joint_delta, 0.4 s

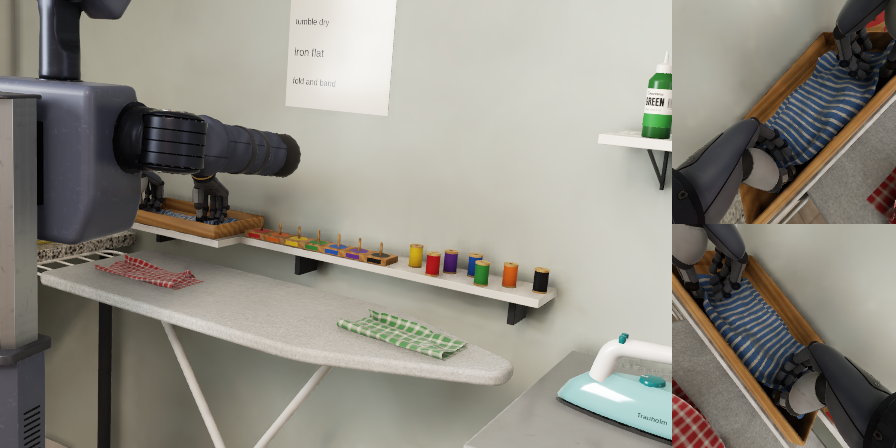R joints 83 12 -91 78 -127 69 -115, 628 35 997, -5 1 -100, 99 15 -5, 14, tips 15 32 125, 21 61 126, 4 61 126, -13 62 122, -28 64 110. L joints 67 40 -63 77 68 -63 6, 668 227 997, -5 1 -100, -90 43 5, 14, tips 15 -33 124, 21 -61 125, 4 -62 125, -13 -62 122, -28 -64 109. Torso joints 760. Base. Camera -1115 -972 1403, 92 34 -19, 36 -93 7

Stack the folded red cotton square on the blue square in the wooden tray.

R502500501499502502498507t500496500i500503500m500504500r500503500l500503500 L503500501500501497500507t501504500i500497500m500497500r500497500l501497500 B500500500
